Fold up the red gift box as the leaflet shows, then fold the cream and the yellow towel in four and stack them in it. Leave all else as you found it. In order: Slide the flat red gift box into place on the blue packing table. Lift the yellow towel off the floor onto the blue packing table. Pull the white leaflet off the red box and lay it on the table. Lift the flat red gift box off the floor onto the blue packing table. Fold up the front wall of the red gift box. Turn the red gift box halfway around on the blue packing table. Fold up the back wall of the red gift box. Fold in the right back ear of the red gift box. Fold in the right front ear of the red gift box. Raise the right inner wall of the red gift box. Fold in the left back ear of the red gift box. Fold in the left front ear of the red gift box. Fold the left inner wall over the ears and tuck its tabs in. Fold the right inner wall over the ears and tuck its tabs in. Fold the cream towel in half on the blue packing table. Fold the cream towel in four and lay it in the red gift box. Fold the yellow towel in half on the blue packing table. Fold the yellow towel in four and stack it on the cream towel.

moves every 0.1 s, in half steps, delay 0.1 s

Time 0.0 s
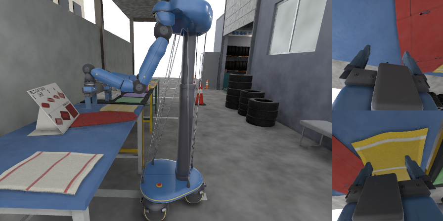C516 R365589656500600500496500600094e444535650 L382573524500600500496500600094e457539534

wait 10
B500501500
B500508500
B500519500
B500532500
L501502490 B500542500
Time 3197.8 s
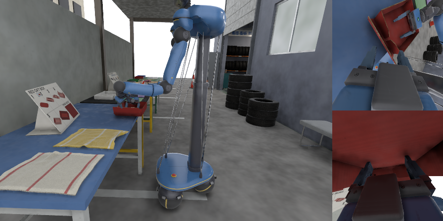C516 R425607624498574433600500497093e503545677 L424579568494562578560439552062e498542558

L498522485519486474500
L498522485517486475500
L499522487517486475500
L498524489516486473500
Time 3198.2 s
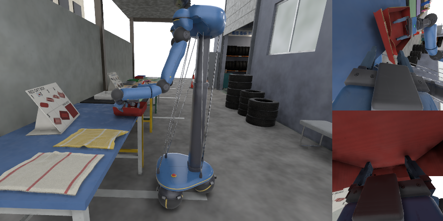C516 R425607624498574433600500497093e503545677 L424583565496551586541422547062e493540554

L498528497518488472500
L497536507517490470500
L497540514511494469500
L499536517509496473500
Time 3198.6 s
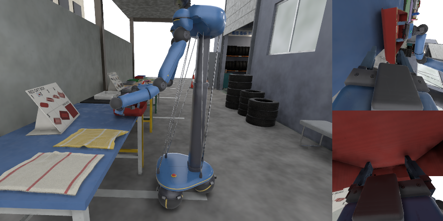C516 R425607624498574433600500497093e503545677 L424590565499539592518410539062e486535549

L499532517507496477500
L500526514505498482500
L499518510504500488500
hold
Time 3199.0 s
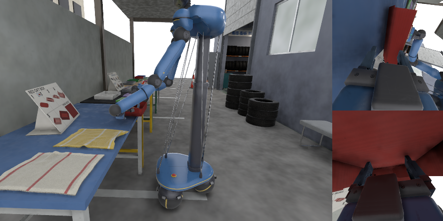C516 R425607624498574433600500497093e503545677 L424596569503534594503406534062e478530545

L498502501
hold
hold
L498504515
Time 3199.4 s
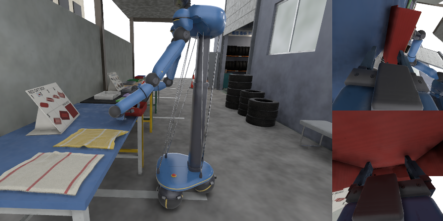C516 R425607624498574433600500497093e503545677 L424597569504534594502406534062e477530545

L499506532
L500498538502500499500
L500490538503500498500
L500488538504500500500
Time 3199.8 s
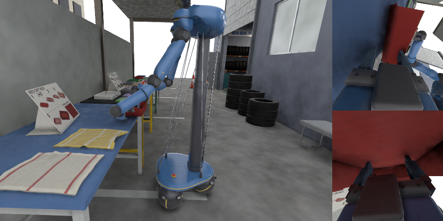C516 R425607624498574433600500497093e503545677 L424597575504533594501406533062e482534551

L500490538504500500500
L500492533
L499494529
L497498518
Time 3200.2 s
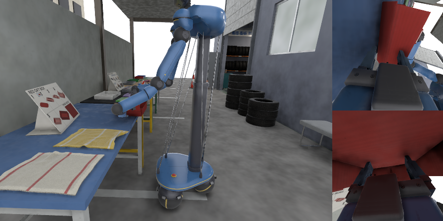C516 R425607624498574433600500497093e503545677 L424594583504531595501405531062e486537556

hold
L498502501
hold
L498500501
L498498504
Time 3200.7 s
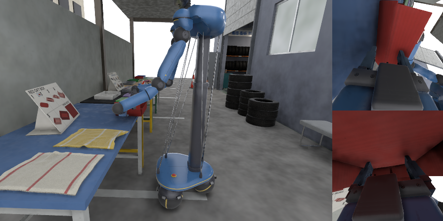C516 R425607624498574433600500497093e503545677 L424594585504531595501405531062e486537556

L499494506
L498492508498500501500
L499492510
L499494510
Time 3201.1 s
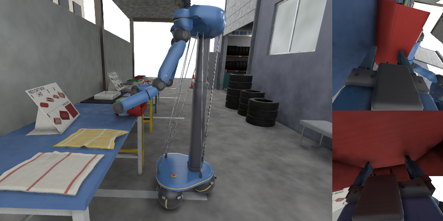C516 R425607624498574433600500497093e503545677 L424593586504531595501405531062e488538557

L498494508
L498496508497500499500
L499496510496500500500
L499498510496500500500
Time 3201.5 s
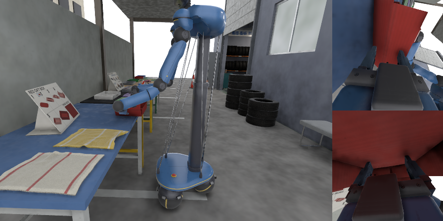C516 R425607624498574433600500497093e503545677 L424592588504533594501406533062e491540559

L499498510496500500500
L499498510494500499500
L498498511
L498500511496500500500
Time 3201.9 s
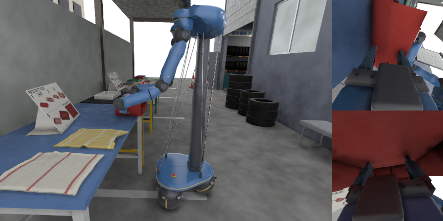C516 R425607624498574433600500497093e503545677 L425591590504536593501407536062e492541560

L498500511493500500500
L499500510491500501500
L499500510491500501500
L500502512493500500500
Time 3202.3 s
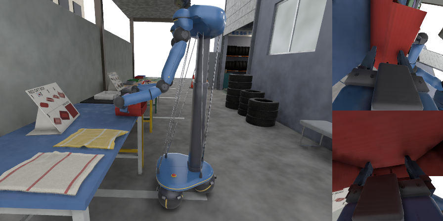C516 R425607624498574433600500497093e503545677 L425591592503542591502409542062e495542563

L498502511490500499500
L499502510488500500500
L499502510488500500500
L499504510487500499500
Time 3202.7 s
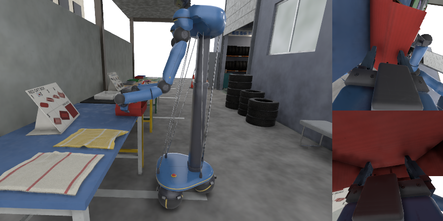C516 R425607624498574433600500497093e503545677 L425591595503548587502412548062e498543565

L499502510486500500500
L499502510486500500500
L499502510486500500500
L498502508484500501500
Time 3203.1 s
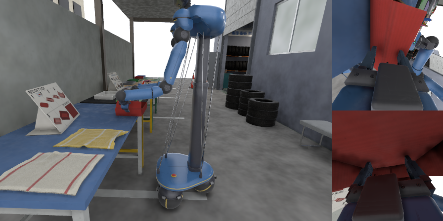C516 R425607624498574433600500497093e503545677 L425591597503557582502418557062e500544567

L498504508484500501500
L498504508486500500500
R500512500 L499504510486500500500
L499504510484500501500
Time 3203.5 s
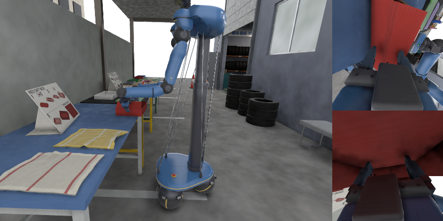C516 R425607624498574433600500497093e503545677 L425591599503567574502425567062e502544568

L498504508484502501500
L496504509486502500500
L498504511484500501500
L499506510483500499500
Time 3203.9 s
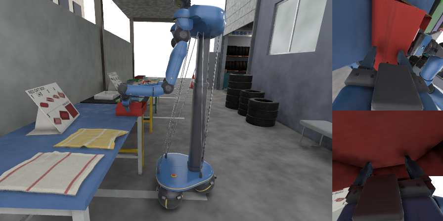C516 R425607624498574433600500497093e503545677 L425592600503575566503434575062e503545570

L498506508481500500500
L498506508481500500500
L498506508481500500500
L500508507478500499500
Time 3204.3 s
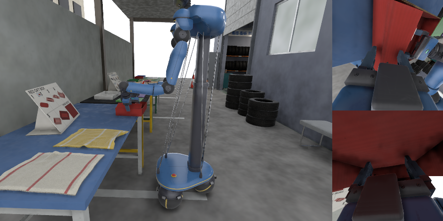C516 R425607624498574433600500497093e503545677 L425593602502584555503445584062e503545572

L499508506477500501500
L499508506477500501500
L499508506481500500500
hold
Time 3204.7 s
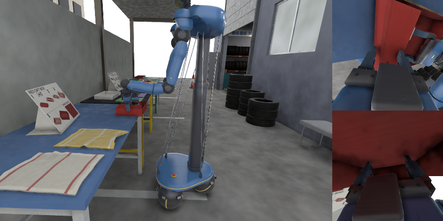C516 R425607624498574432600500497093e503545677 L425594603501591542503458591062e504545573

hold
hold
L497502499494500499495
L497502499483500499500
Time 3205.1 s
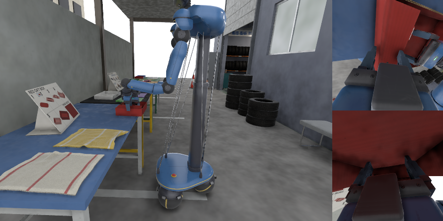C516 R425607624498574432600500497093e503545677 L425594603501593538503462593062e503545574

L498502501474500500500
L498504501472500501500
L498508501474502500500
L497512499477502501500
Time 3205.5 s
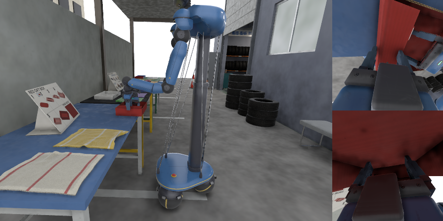C516 R425607624498574432600500497093e503545677 L425594603500598521503479598057e502544576

L497512499481500500500
L499512498486500500500
L499512498
L499508498497500499500
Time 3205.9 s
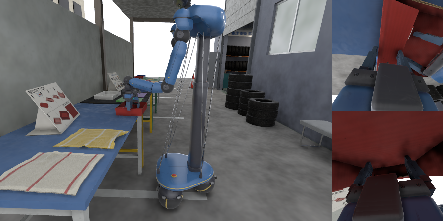C516 R425607624498574432600500497093e503545677 L425596604500600508504492600057e502544578

hold
hold
L499506498497500499493
L498508497493500500500
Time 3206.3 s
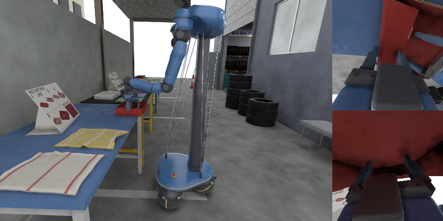C516 R425607624498574432600500497093e503545677 L425596603500600508504492600057e502544578

L498510497490500499500
L498512497490500499500
L499512498493500500500
L499512498
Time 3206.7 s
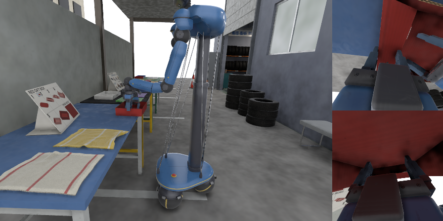C516 R425607624498574432600500497093e503545677 L425598603500600502504498600050e501544579

L498512501
hold
hold
hold
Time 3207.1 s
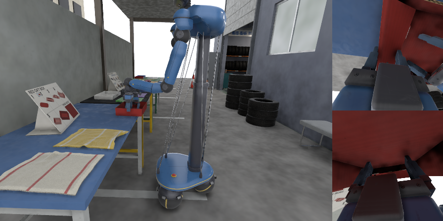C516 R425607624498574432600500497093e503545677 L425599603500600500503500600050e501544579

L499506498500500500490
L498510497
L498514494
L498516494
L498518497
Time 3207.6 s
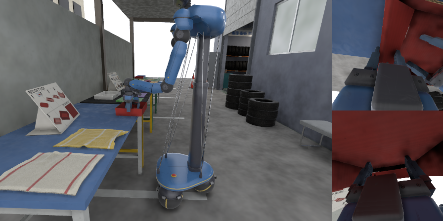C516 R425607624498574433600500497093e503545677 L425600602500600501503499600042e501544579

L498520497
L496502500
L497502499
hold
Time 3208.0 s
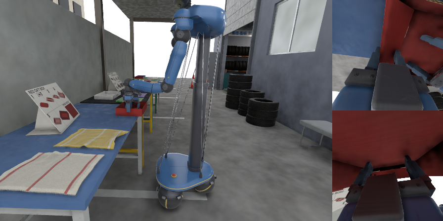C516 R425607624498574432600500497093e503545677 L425600602500600500503500600042e501544579

hold
hold
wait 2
L499504498
L498504501499500498500
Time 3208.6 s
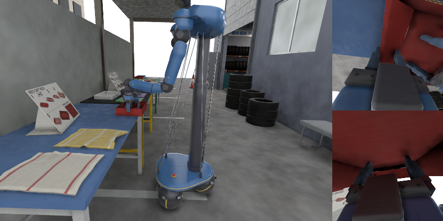C516 R425607624498574432600500497093e503545677 L425600602500600501503499600041e501544579

L498506501
L499508503
L498512504
L499518503
L499522503
